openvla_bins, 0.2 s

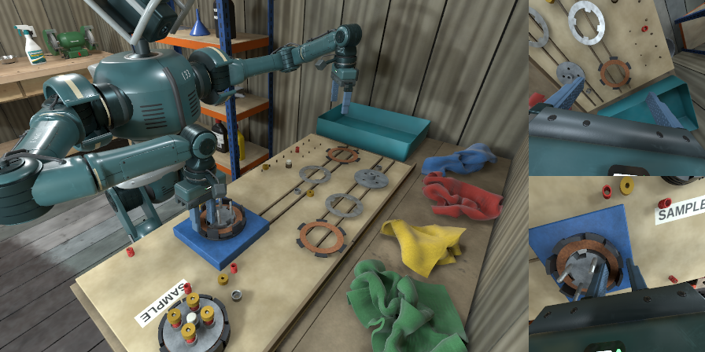R -146 110 693, -5 87 49, -65 34 -68, 33. L 253 -244 971, 2 83 55, -8 -55 83, 110. Base. Camera 567, -1 -83 -56

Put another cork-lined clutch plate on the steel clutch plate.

128 102 110 128 128 128 78 114 158 131 128 128 128 162 128 128 128
